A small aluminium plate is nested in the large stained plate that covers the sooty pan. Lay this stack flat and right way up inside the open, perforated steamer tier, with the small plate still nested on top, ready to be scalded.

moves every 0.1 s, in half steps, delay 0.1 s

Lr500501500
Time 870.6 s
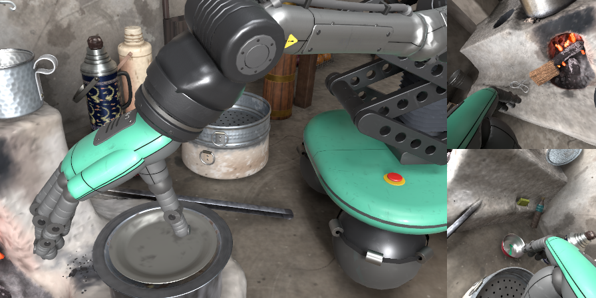C530 R500595535501600499400501493096t515488623i521606624m504606625r487607622l472604602e606536556 L475565325499600500600501507096t515512623i521394624m504394625r487393622l472396602e570523368

L502504505t500494501i500506501m500506500r500506500l500504502
L507510511499502502500t500489501i500511501m500512500r500512500l500509504
L514526525500504504500t500488501i500512501m500512500r500512500
L525544541500506504500t500487500i500512500m500512500r500512500l500504502
L533560555502510507500t500488500i500511500m500512500r500512500l501505503
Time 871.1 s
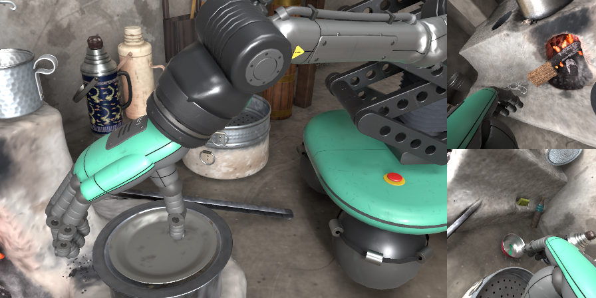C530 R500595535501600499400501493096t515488623i521606624m504606625r487607622l472604602e606536556 L478570329497600500600503504075t515498624i521409626m504408625r488408622l472404606e575526370

L534568562502512507500t500488500i500510500m500512500r500512500l501510503
L536570563501510509500t500494500r500507500l500510502
L539572566501510509500t500490500i500505500m500502500r500504500l500509501
L539572568501512509500t499500500i500502500m500502500r500502500l500502500
L537572567502512507500t500497500i500504500m500504500r500504500l500505500
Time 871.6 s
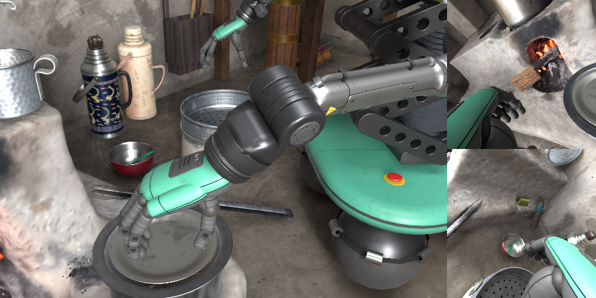C530 R500595535501600499400501493096t515488623i521606624m504606625r487607622l472604602e606536556 L487588346490599501599510495050t515484625i521420626m504419625r488420622l473417609e589535380

L537572565502510507500t501490498i500507499m500505499r500503500
L537572565501510509500t502475495i500513498m500507499
L537572567501512509500t500497500i500502500m500502500
L537572567501512509500t499510502i500495501m500499501
L537570565502512507500e524516545
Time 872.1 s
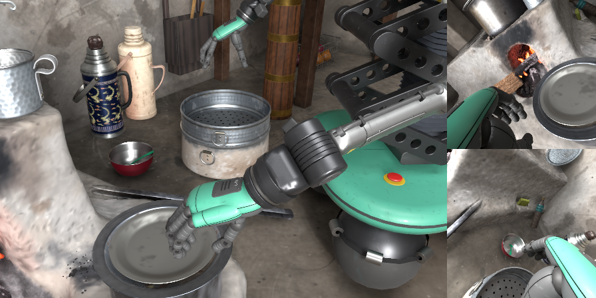C530 R500595535501600499400501493096t515488623i521606624m504606625r487607622l472604602e606536556 L496607362483598503597518485036t515476624i521426625m504425625r488423622l473421609e598539391

L537568565502510507500i500497500
L534562562502510507500t500502500m500499500
L530554556502510507500
L527544548502508507500
L524536543502508507500
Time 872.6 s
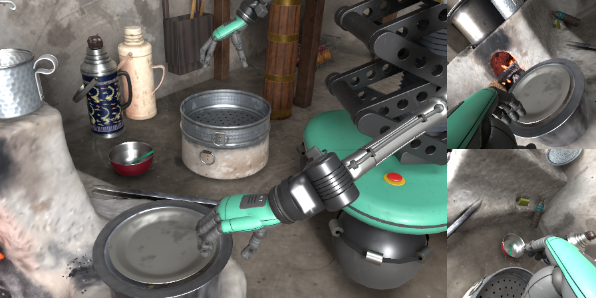C530 R500595535501600499400501493096t515488623i521606624m504606625r487607622l472604602e606536556 L504622377477597506595524478045t515483625i521423625m504423626r488423622l473421609e602542400

L520526533500506504500
L511516521
L505508510500502500500
hold
hold
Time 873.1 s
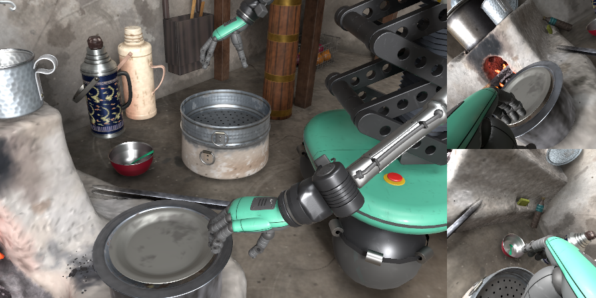C530 R500595535501600499400501493096t515488623i521606624m504606625r487607622l472604602e606536556 L507626382475597507593526474045t515483625i521423625m504423625r488423622l473421609e603543404

hold
hold
hold
L500500500
L501504498
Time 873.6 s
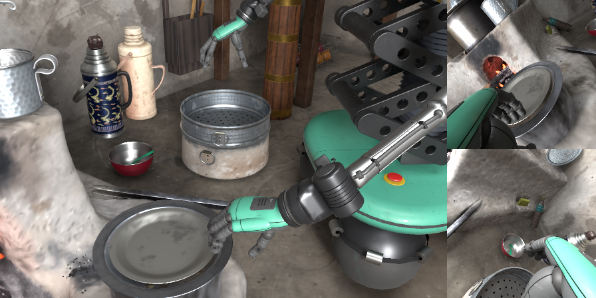C530 R500595535501600499400501493096t515488623i521606624m504606625r487607622l472604602e606536556 L507626382475597507593526474045t515483625i521423625m504423625r488423622l473421609e603543403

L503508499
L503510499
L503512499
L501512498
L503510499
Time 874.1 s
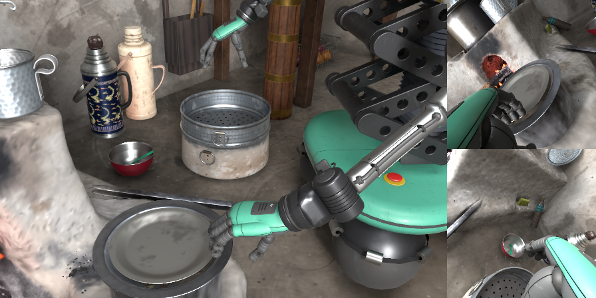C530 R500595535501600499400501493096t515488623i521606624m504606625r487607622l472604602e606536556 L507629382475597507593525475045t515483625i521423625m504423625r488423622l473421609e601543404

L500506500
L500506500
L500506500
L500506500
L500506500
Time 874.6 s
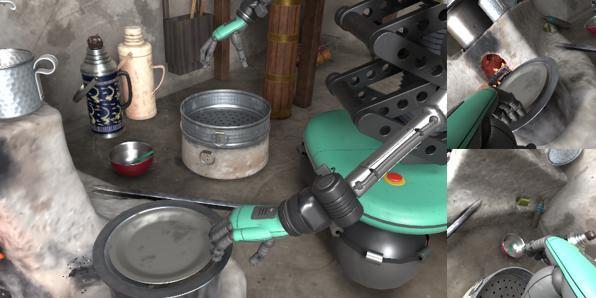C530 R500595535501600499400501493096t515488623i521606624m504606625r487607622l472604602e606536556 L507631382475597507593526475045t515483625i521423625m504423625r488423622l473421609e600544404

L500506500
L502506501
L500506500e499496491
L500498500e500500500
hold
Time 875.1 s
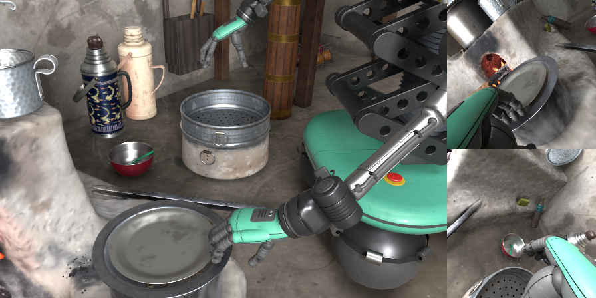C530 R500595535501600499400501493096t515488623i521606624m504606625r487607622l472604602e606536556 L507631381475597506593526475045t515483625i521423625m504423625r488423622l473421609e599543404

hold
hold
L500500500
hold
L498500499t500495500i500504500m500504500r500504500l500504500
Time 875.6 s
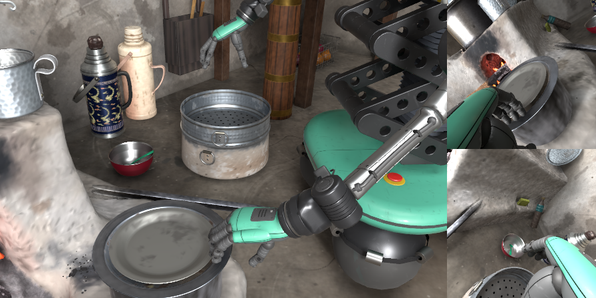C530 R500595535501600499400501493096t515488623i521606624m504606625r487607622l472604602e606536556 L507631382475597507593526475045t515483625i521423625m504423625r488423622l473421609e599544404

L490500503t500494500i500505500m500505500r500505500l500505500
L483502504i500505500m500505500r500505500l500505500
L476504508t500495500i500505500m500505500r500505500l500505500
L474506507t500495500i500505500m500505500r500505500l500505500
L476508508500500500500i500505500r500505500l500505500
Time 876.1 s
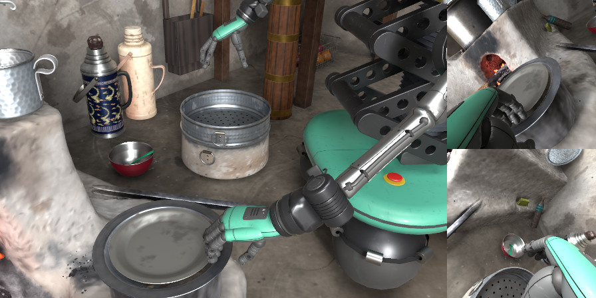C530 R500595535501600499400501493096t515488623i521606624m504606625r487607622l472604602e606536556 L503631383475597506593526475030t515476625i521431625m504430625r488430622l473428609e597544404

L483508506t500495500i500504500m500503501r500505500l500505500
L492506504t500495500i500504500m500499501r500505500l500505500
L500500500t500495500i500505500m500498500r500501500l500505500
L507500498t500495500i500505500r500499500l500505500
L507500498t500497499i500501500m500501500r500501500
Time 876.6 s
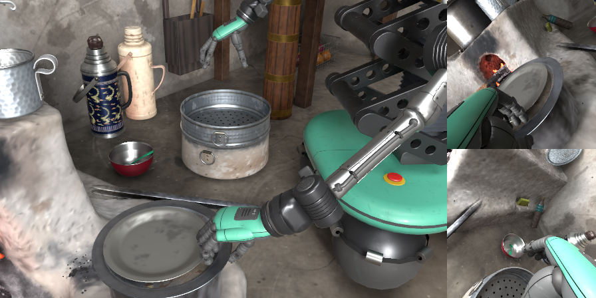C530 R500595535501600499400501493096t515488623i521606624m504606625r487607622l472604602e606536556 L501633383475597506593526475020t515469625i521436626m504432625r488434622l472437609e594545404

L507500498t501492497i500505498m500504499r500502499
Lt501491497i500507497m500505499l500502500
Lr500503499
L503500499t501490497i500507498r500502500
L503498499500500504500t501489497i499507498m500503499
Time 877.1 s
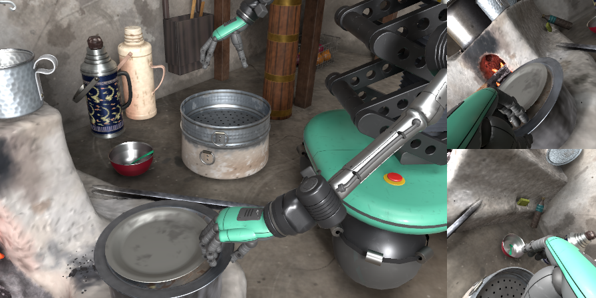C530 R500595535501600499400501493096t515488623i521606624m504606625r487607622l472604602e606536556 L502632383475597506593526475017t515468624i521437625m504434625r488435621l472440609e595545404

L504494500503500510500t501488496i499508498m500504499e508498496
L505490498505500515500t501487496r500503499e511496493
L508488496504500517500e511496493
L507486498504500517500t501486496i500509497m500504499r500503499e508498501
L510486497504500517500t501485495i500510497e509500504
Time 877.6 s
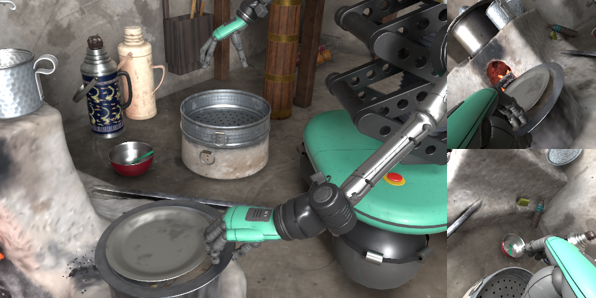C530 R500595535501600499400501493096t515488623i521606624m504606625r487607622l472604602e606536556 L503630383463593509589538475013t516465623i521438625m504436625r487437621l472440609e597544404

L514484497505500515500
L521488495505500510500t501485495i500510497m500504499
L524492494t501484494m500505498
L524498494t501483494i500510497r500501500
L519500494
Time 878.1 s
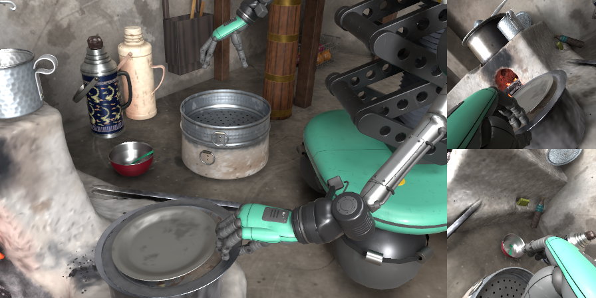C530 R500595535501600499400501493096t515488623i521606624m504606625r487607622l472604602e606536556 L507628382456589512586546477009t516463623i521441625m504437625r487439621l472440609e600544405

L514502497t501482493i499511496m500506498l500501500
Lt501481492i499513495m500507497r500501500
L504502500
Lt501479492i499514495m501509497r500501500
Lt501478491r500501500
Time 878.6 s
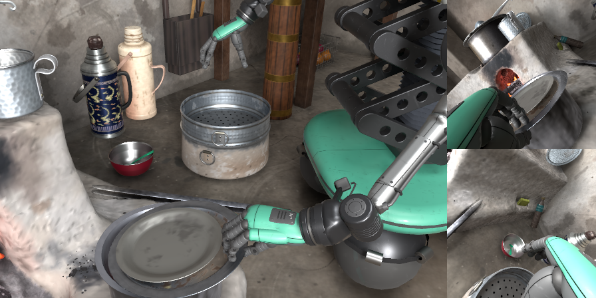C530 R500595535501600499400501493096t515488623i521606624m504606625r487607622l472604602e606536556 L509628381456589512586546477009t516462623i521440625m504436625r488440621l472441609e601544405

R501500498500502500500t500504501i500497501m500496500r500496500l500497502 L500502500499500497500t501485495i499510497m500506498
R500502494498510495500t500509501i500491501m500491500r500491500l500493504 L498500499495500490500t500497499i500502499m500502499
R502506488497524490500t500511501i500489501m500488500r500488500l500491504 L498496499493500478500t500501500i501499500m499499500r500499500l500499500
R501510481494540483500t500513500i500488500m500488500r500488500l501491504e482522451 L499486497491500467500t500501500i501499500m500498500r500498500l500498500
R504514474491552478500t500512500i500489500m500488500r500488500l501492503e468522467 L501476496490498464500t500501499i500498500m500498500r500497500l500497500
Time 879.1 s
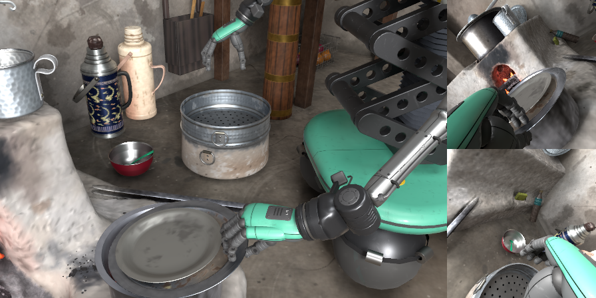C530 R501597532507600496401507509078t515501624i521593626m504594625r488594622l472595607e605539549 L509627381468594509591534475014t515465624i521438625m504434625r487439621l473440609e605542401

R502516471492558476500t500512500i500489500m500488500r500488500l500491502e454520487 L506466496494496476500t500502499i500498499m500498499r500496500l500497500
R504518472493560474500t500513500i500489500m500488500r500488500l500488501e448518496 L514466497507492488500t500509500i500493500m500494500r500492500l500491500
R502516473491560473500t500512500i500489500m500488500r500488500l500487500e442516500 L527472491524480494500t500513501i500490500m500491500r500490501l499487500
R504518474488560474500t500510500i500489500m500490500r500494500l500490500e444514502 L538480484539466493500t500512501m500494501r500492501l500489500
R505518474481558476500t500504499i500496499m500498499r500495500l500495500e454512498 L544490485550456493500i500495500m500498500
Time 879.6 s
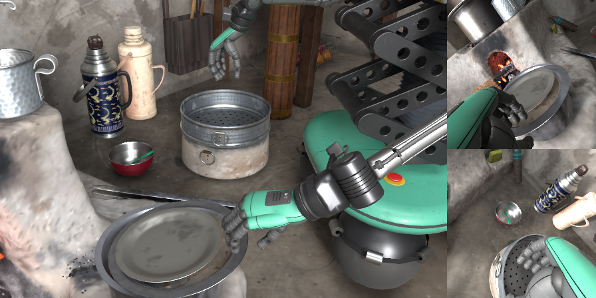C530 R502601524523595480422531555040t515519624i521575626m504575625r488576622l472576609e592544547 L515620380479596517597523490034t515476624i521429625m504426625r487428622l472426609e613536394

R507518477474558478500t500498500i500498500m500499500r500499500l500499500e468508494 L542494486557450491500r500498500e524494511
R506516479467556481500t500501500i500499500m500498500r500497500l500499500e478504500 L535500492561448491500l500499500e517496513
R505516481464554482500t501512498i500493499m500496500e489500502 L528504500561446491500e511500517
R506516483463552484500t500500501i500499500m500499500r500499500e496500505 L522508504561446491500e509504521
R507516481463552484500t500499500e501498509 L519506505559448490500
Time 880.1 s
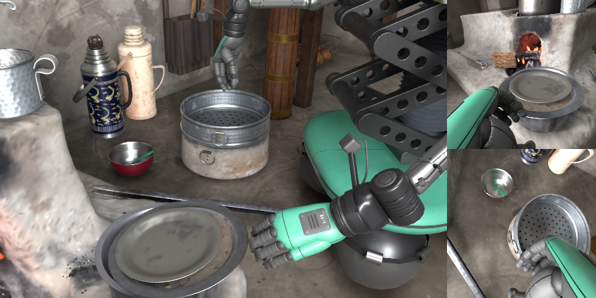C530 R504605518521580444462559571029t516526624i521569625m504572625r488572622l472574609e587545547 L523619379469579553590506543038t515479624i521427625m504426625r487426622l472424609e617535398

R510518480463554484500m500500501r500499500e509500499 L521508506559448492500
R510518480463554486500m500499500e515496499 L519506505557448491500
R511518481459552491500m500499500e525494501 L519510507559448490500
R513518483456548496500e537490510 L512510507559450490500
R512516485452544508500e548486514 L508514507559448490500
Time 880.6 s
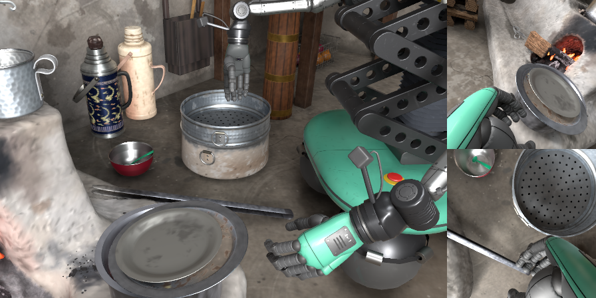C530 R505608512498557418497582557034t515522624i521572625m504571625r488572622l472574609e590544548 L526620381449553568565473571038t515479624i521427625m504426625r487426622l472424609e619535402

R511516487451542516500r500501500e555484506 L502514505559446490500
R511516487452540520500e552482503 L500516504559446492500
R512516485454540521500e545484500 L502516505559448492500
R511516483453540523500e535486504 L500514506559448492500
R510514485456538522500e523490502 L500514506559450490500
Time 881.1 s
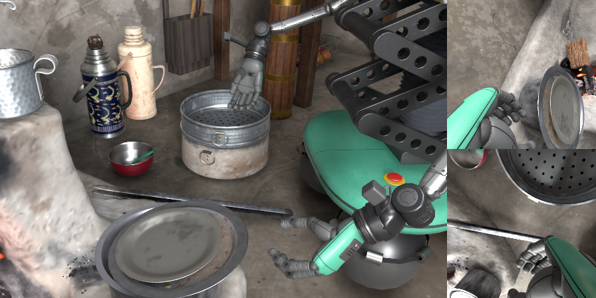C530 R506611507457512410497599514034t515522624i521572625m504571625r488572622l472574609e603540549 L526623382419521555525428565038t515479624i521427625m504426625r487426622l472424609e620536406

R508512490468530516500e513496500 L496512505559448490500
R504508495479518509500e505498498 L495510507559448492500
R504504495490508505500e501500498 L495508509559448492500
L495504509552454492500
L496504505539466493500
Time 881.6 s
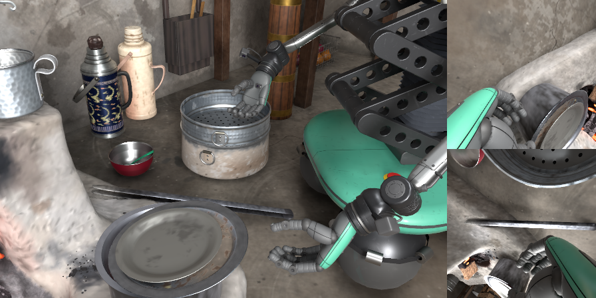C530 R507612506444493418490600498034t515522624i521572625m504571625r488572622l472574609e605539549 L524625382403508524499404529038t515479624i521427625m504426625r487426622l472424609e621535404

R500500500 L497502503525478497500
L497502501513490499500
hold
hold
L500498500
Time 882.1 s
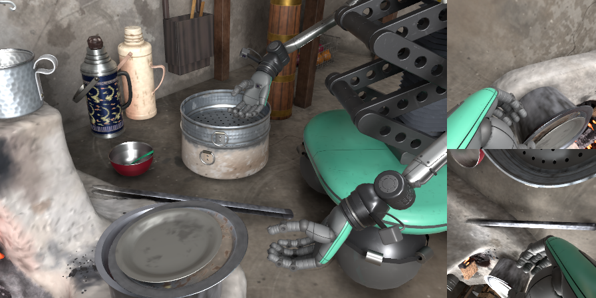C530 R507612506444493418490600498034t515522624i521572625m504571625r488572622l472574609e605539549 L524626383401508512494401513038t515479624i521427625m504426625r487426622l472424609e621534400

L497498501t500497500i500502500m500503500r500504500l500504500
L491502501t500495500i500503500m500505500r500505500l500505500
L478504502i500504500r500505500l500505500
L463506503t500496500m500505500r500505500l500505500
L456508505t500497500i500503500m500504500r500505500l500505500
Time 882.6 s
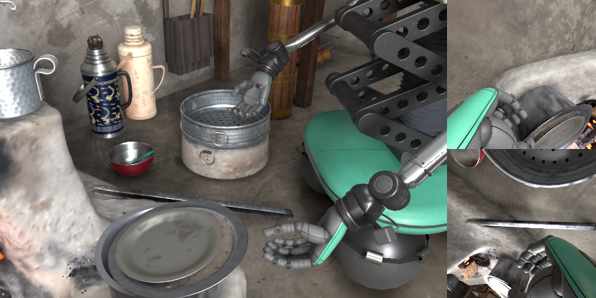C530 R507612506444493418490600498034t515522624i521572625m504571625r488572622l472574609e605539549 L520627383401508512494401513028t515474624i521431625m504432625r487432622l472430609e618535399

L456508505t500497500i500503500m500505500r500505500l500505500
L462506505t500497500i500503500m500505500r500505500l500505500
L464504504t500496500i500503500m500505500r500505500l500505500
L471504504t500496500i500503500m500505500r500505500l500505500
L478502502t500496500i500503500m500505500r500505500l500506500
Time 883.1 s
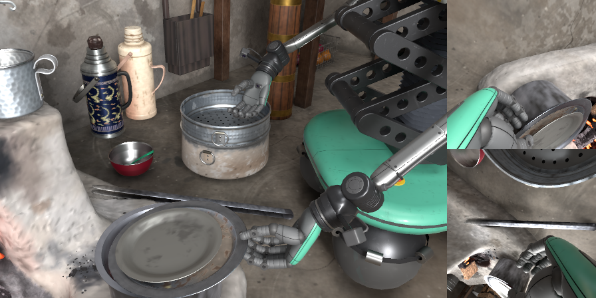C530 R507612506444493418490600498034t515522624i521572625m504571625r488572622l472574609e605539549 L510628384401508512494401513017t515469624i521435625m504439625r487440622l472438609e610538397

L487500501t500496500i500503500m500505500r500505500l500506500
L494500500t500496500i500503500m500505500r500505500l500506500
Lt500496500i500503500m500500501r500505500l500505500
Lt500496500i500503501m500499500r500504500
Lt499496500i500503500
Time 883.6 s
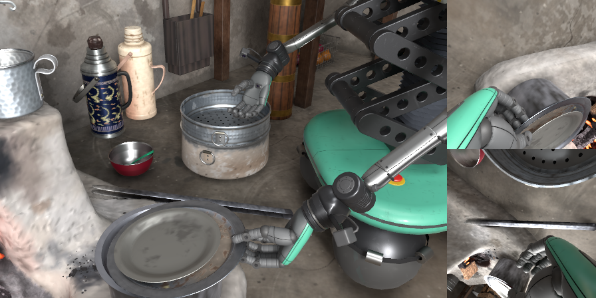C530 R507612506444493418490600498034t515522624i521572625m504571625r488572622l472574609e605539549 L508629384401508512494401513007t516464624i521439625m504444626r487447622l472446609e609538397

Lt499496500i500505500r500501500
L500498500502500501500t500496500i500506500
Lt500496500
Lt501491497i499504498m500503499r500501499l500499500
L501498503500500504500t503477489i499511494m500507497r501502499
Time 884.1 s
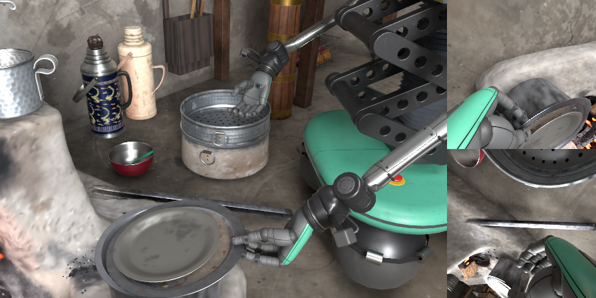C530 R507612506444493418490600498034t515522624i521572625m504571625r488572622l472574609e605539549 L508629384401508512494401512001t515459625i521444626m504443625r487448622l472447609e609538397

L503496503501500509500t505467481i499518491m501510495r501503498
L505492504503498514500t505468481i499520490r501505498e505514549
L507488503504496518500t504468482m501509496r501506497l500501500e504514553
L509478504503496520500r501505498
L510468502502498518500i501519491
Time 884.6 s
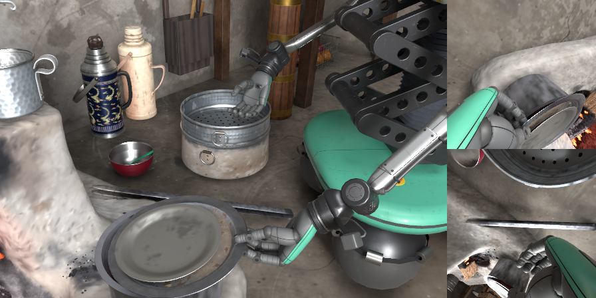C530 R507612506444493418490600498034t515522624i521572625m504571625r488572622l472574609e605539549 L509626385401496511505401511000t516458624i518444625m504446624r488451620l472447609e610541407

L506460500501500515500t503466481m500507497r500501500
L504462500501500513500
L503468499
L503478499502500507500
hold
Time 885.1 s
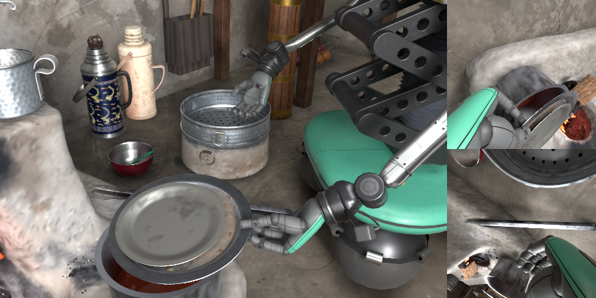C530 R507612506444493418490600498034t515522624i521572625m504571625r488572622l472574609e605539549 L511618385401488511513401510000t516458624i516444624m504446624r488452621l472447609e615539409

Li503520491r500499500
hold
hold
Lt500466481i497516493r500503498
L499498502500500504500
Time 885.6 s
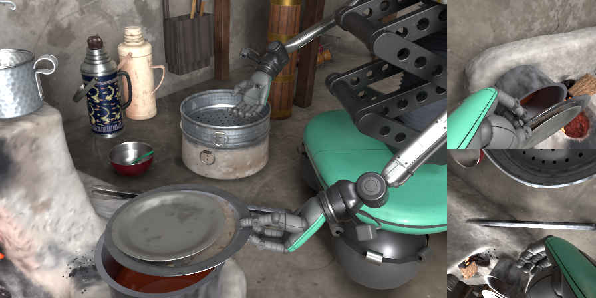C530 R507612506444493418490600498034t515522624i521572625m504571625r488572622l472574609e605539549 L511618385401487511514401510000t518458624i525445625m504446624r488448621l472447609e615540410

L499496502
hold
hold
hold
L500496504
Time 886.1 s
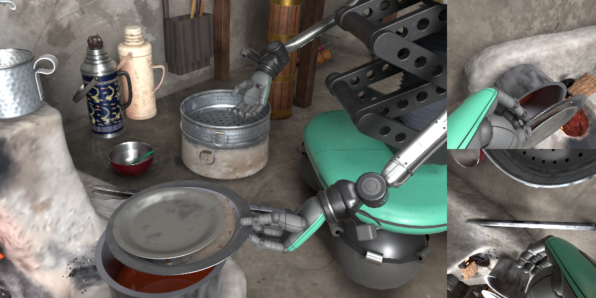C530 R507612506444493418490600498034t515522624i521572625m504571625r488572622l472574609e605539549 L511617385402486511515402509000t518458624i524445625m504446624r487449621l472447609e615540410

L500496511501504503500
L498494523501510503500
L498490533502516505500t499466480
L496486552502522505500
L494484566504528508500
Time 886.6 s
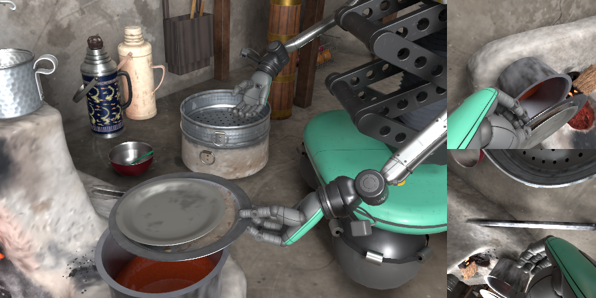C530 R507612506444493418490600498034t515522624i521572625m504571625r488572622l472574609e605539549 L510616393403485520517402507000t517458624i524445625m504446624r487449621l472447609e616539409

L492484578502532507500
L490486588502534505500
L488488596501534503500e492496471
L484490599501534503500e483500470
L484492599501536503500e478504474
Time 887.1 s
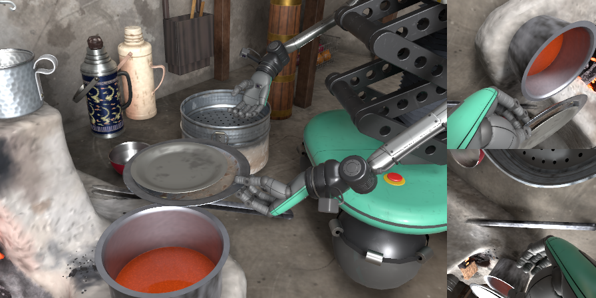C530 R507612506444493418490600498034t515522624i521572625m504571625r488572622l472574609e605539549 L508613416413482546520402500000t517458624i524445625m504446624r487449621l472447609e615538403

L483492596501534503500e471508481
L483492590501532503500t498466480i496517492m501508496r501503499e468506482
L484492582501528503500e467508485
L488496566499524502500e472508489
L492496550500518500500e478506492
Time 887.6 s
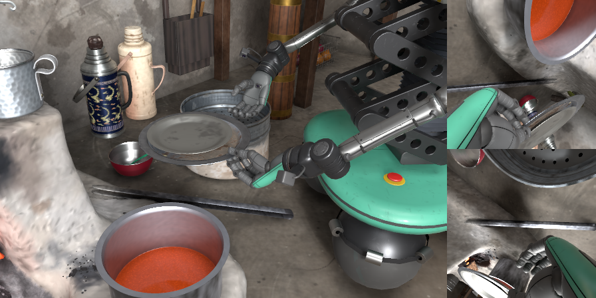C530 R507612506444493418490600498034t515522624i521572625m504571625r488572622l472574609e605539549 L505612439428482567520402495000t516458624i522444625m504446624r488449621l472447609e607540399

L494494532502512501500e484502496
L497496520e490502498
L499498508501502503500e495502502
Le499502502
L500496500502502501500e501500503
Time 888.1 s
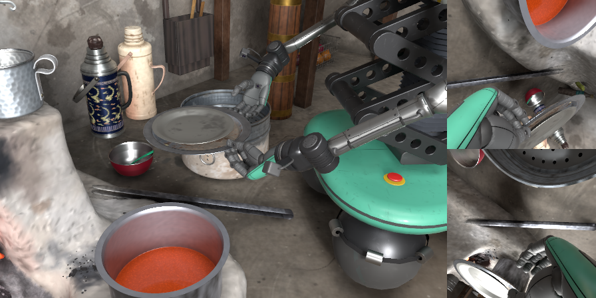C530 R507612506444493418490600498034t515522624i521572625m504571625r488572622l472574609e605539549 L504612444432482571520402494000t516458624i522444625m505446624r488449621l472447609e605540397

Le500502504
L500498500502500501500
hold
R501500498t500502501i500497500m500497500r500497500l500497500
R497500490t500504501i500495500m500495500r500495500l500495500
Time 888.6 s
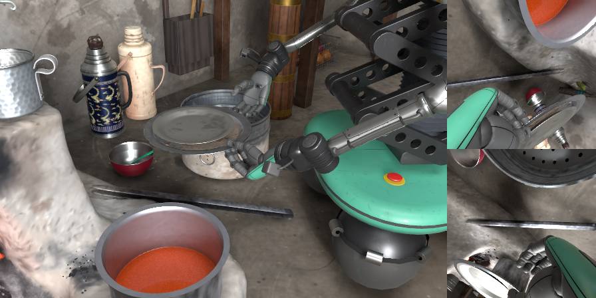C530 R507612506444493418490600498033t515522624i521571625m504571625r488572622l472574609e605539549 L504612444432482571519402493000t516458624i522445625m505446624r488449621l472447609e605540398

R491500479t500504500i500495500m500495500r500495500l500495500
R485500467498500499500t500506500i500495500m500495500r500495500l500495500
R481500459t500506500i500495500m500495500r500495500l500495500e480508497
R479500458i500495500m500495500r500495500l500495500e476508506
R479500464t500505500i500495500m500495500r500495500l500495500e477508504
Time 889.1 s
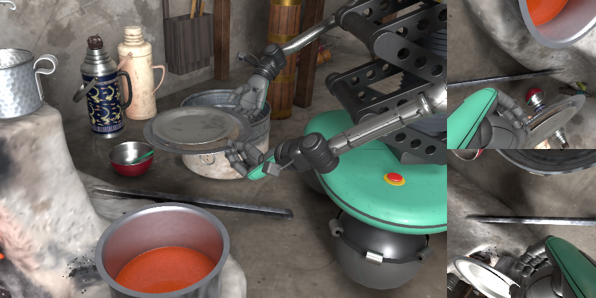C530 R503612498444492418491600497017t515530625i521563626m504562625r488563622l472565609e601541548 L504612444432482571519402493000t516458624i522444625m505446624r488449621l472447609e605540398

R482500470t500505500i500494500m500495500r500495500l500495500e481508495
R482498474t500505500i500494500m500495500r500495500l500495500e482506491
R487500478t499505500i500494500m500494500r500495500l500495500e486506493
R490500486t499506500i500494500m500494500r500495500l501495500
R494500493t500506500i500495500m500495500r500494500l501495500
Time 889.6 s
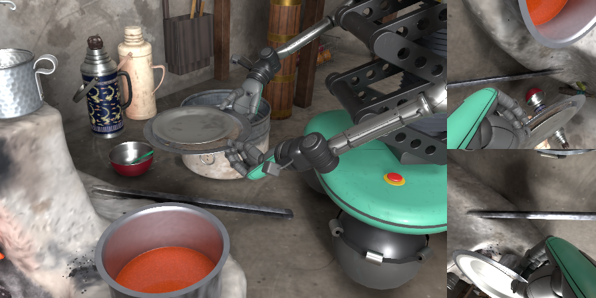C530 R499613492444493418491600497002t515537625i521554626m504554626r488555622l472557609e597543547 L504612444432482571519402493000t516458624i522445625m505446624r488449621l472447609e605540398

Rt501507498i500495498m500498499r500493500l500494500
R501498498t502521491i499489495m500495497r500494500l500494500
Rt504533482i498483491m501492494
Rt505537479i498481490m501490494r501494497 L499498502
Ri496480490m501490495r501493496l500499500
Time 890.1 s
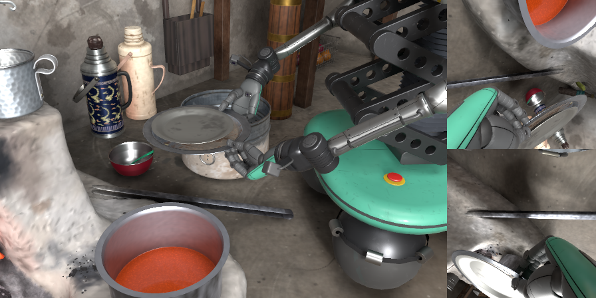C530 R499613491444493417491600498000t517539624i525552625m505552624r487550623l472550609e597543547 L504612444432482571519402493000t516458624i522445625m505445624r488448621l472447609e605540398

Ri494481491
Rt503536480
Rr502493497
hold
hold
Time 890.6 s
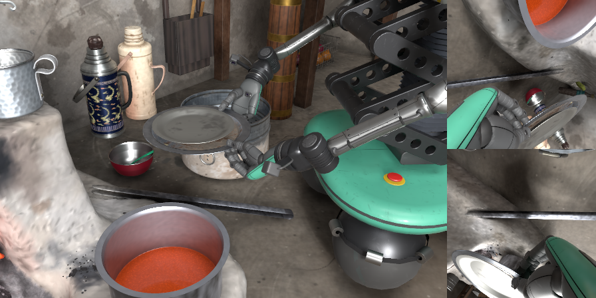C530 R499613491444493418491600498000t516539624i521552625m505551624r487549622l472549609e597543547 L504612444432482571519402493000t516458624i522445625m505446624r488449621l472447609e605540398

hold
R501498498m500492497
R501496498
hold
hold
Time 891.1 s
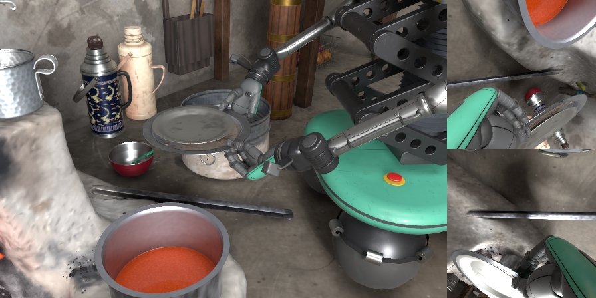C530 R499612491444493418491600498000t516539624i521552625m505551624r487549622l472549609e597543547 L504612444432482571519402493000t516458624i522445625m505446624r488449621l472447609e605540398

Rt503537480r502492496
hold
R501498498497500501500 L499498502500500500500t498482492i498509497m500504498r500501500
R499498497497500503500e497500503 Lt500499500i500501500m500501500r500500501
R499500497496502505500e495500502 L502498501t500501500i500499500m500499500r500499500l500499500
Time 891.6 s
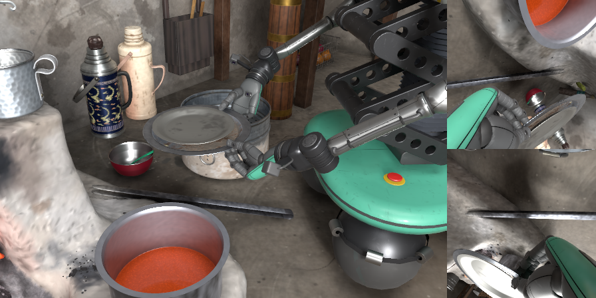C530 R499612491444492418490599497000t516539624i521552625m505551624r487548622l472549609e597543547 L504612444432483571519402494000t516459624i521444625m504446624r488449622l472447609e605540397

R498500499495502507500e496502500 L504498500t500501500i501499500m500498500r500498500l500498500
R499500502493502508500 L509500493t499501499i500498500m500497500r500497499l500497500
R498498506492502510500e499502491 L515502482t499501499i500497500m500496500r500496500l500496500
R499498515494504511500t502537480i499480490m499493498r501495498e499500497 L526502471t499510500i500491500m500491501r500489500l499489500
R505502527495506509500e505498504 L535502464t499518499i500486500m500486501r500484501l499484500
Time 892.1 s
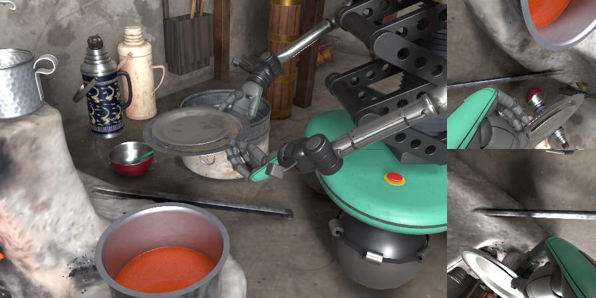C530 R499613492443485419483598494000t516539625i520552626m505551624r488546621l472549609e596543547 L507612441432482571519402493010t516465624i522439625m504440625r488443621l472441609e607539397

R511506545496510505500e515496501 L539502459t499521500i499483501m500483501r500482500l500484500
R520508565499512502500t502537479m501495498r501497498e525492501 L538500461t500518500i499482500m500482500r500482500l501483500
R527508583499514502500e532488501 L532500467t500516500i499482500m500483500r500487501l501481499
R531512593499516502500 L521500478t500516500i500482500m500482500r500481500l501484498
R534514598500518500500 L511500487t500517500i500483500m500482500r500481500l501486497
